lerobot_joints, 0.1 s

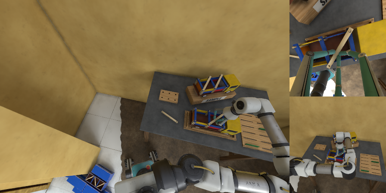R joints 83 121 -77 107 -83 87 -29, 252 -601 949, 7 1 -100, -96 -27 -7, 8, tips 0 -16 199, 6 6 197, -4 6 197. Torso joints 304. Base. Camera 100 -29 1812, 48 -12 -87, -26 -97 -1
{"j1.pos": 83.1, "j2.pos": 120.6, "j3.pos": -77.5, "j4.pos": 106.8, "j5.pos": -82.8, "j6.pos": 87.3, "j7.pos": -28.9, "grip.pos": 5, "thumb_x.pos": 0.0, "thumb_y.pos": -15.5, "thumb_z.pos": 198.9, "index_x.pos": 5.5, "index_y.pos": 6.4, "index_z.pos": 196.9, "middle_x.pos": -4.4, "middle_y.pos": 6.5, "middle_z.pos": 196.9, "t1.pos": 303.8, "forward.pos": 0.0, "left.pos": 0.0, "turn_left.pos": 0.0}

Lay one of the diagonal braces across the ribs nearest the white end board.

{"j1.pos": 83.1, "j2.pos": 120.6, "j3.pos": -77.5, "j4.pos": 106.8, "j5.pos": -82.9, "j6.pos": 87.2, "j7.pos": -28.8, "grip.pos": 0, "thumb_x.pos": 0.0, "thumb_y.pos": -14.5, "thumb_z.pos": 198.9, "index_x.pos": 5.5, "index_y.pos": 6.4, "index_z.pos": 198.0, "middle_x.pos": -4.4, "middle_y.pos": 6.5, "middle_z.pos": 197.9, "t1.pos": 303.8, "forward.pos": 0.0, "left.pos": 0.2, "turn_left.pos": 0.0}
